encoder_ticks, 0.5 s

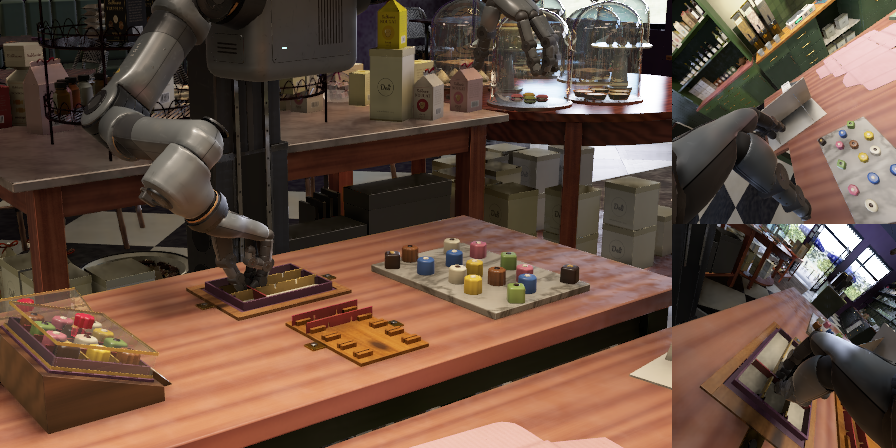R joints -1 46 11 87 87 -96 -91, 420 -438 21, 3 9 -100, 9 99 9, 0, tips 17 40 123, 24 55 124, 6 53 125, -14 43 56. L joints 90 40 -65 84 -117 82 -117, 605 -33 329, 0 0 -100, -100 0 0, 96, tips 17 13 122, 29 -106 123, 6 -107 125, -18 -107 121. Torso joints 752. Camera 1509 -1359 506, -67 69 -27, 72 70 -1
2037,2566,2176,3040,3042,952,1013,0,17,40,123,24,55,124,6,53,125,-14,43,56,3076,2509,1307,3008,721,2985,712,96,17,13,122,29,-106,123,6,-107,125,-18,-107,121,752

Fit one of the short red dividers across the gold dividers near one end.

2035,2567,2178,3041,3043,952,1012,12,17,31,123,25,64,124,6,62,125,-14,41,60,3076,2508,1307,3008,721,2985,712,96,17,13,122,29,-106,123,6,-107,125,-18,-107,121,752
